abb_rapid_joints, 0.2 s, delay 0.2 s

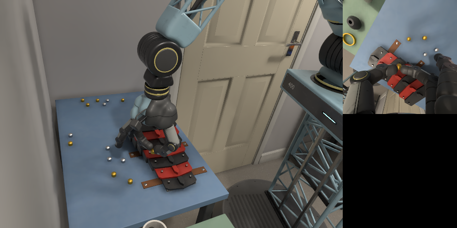R joints -8 38 6 108 -4 35 53, 675 144 94, -2 2 -100, 80 -60 -3, 5, tips 0 -17 158, 30 96 176, 0 12 160, -30 95 176. Torso joints 524. Camera 743 665 555, -17 -83 -54, -99 13 11
MoveAbsJ [-7.8,38.5,6.1,107.8,-4.3,34.9,53.2], vmax, fine, tool0;
g_MoveTo 5.2;
Set_thumb [0.0,-17.0,158.4];
Set_index [30.3,95.7,175.8];
Set_middle [0.0,11.5,160.4];
Set_ring [-30.3,95.5,176.1];
Set_torso [524.2];

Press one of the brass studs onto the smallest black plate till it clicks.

MoveAbsJ [-8.7,39.8,11.3,111.7,-11.5,32.0,38.8], vmax, fine, tool0;
g_MoveTo 0.0;
Set_thumb [0.0,-9.1,154.1];
Set_index [30.3,95.3,175.9];
Set_middle [0.0,-0.3,154.1];
Set_ring [-30.3,95.2,176.3];
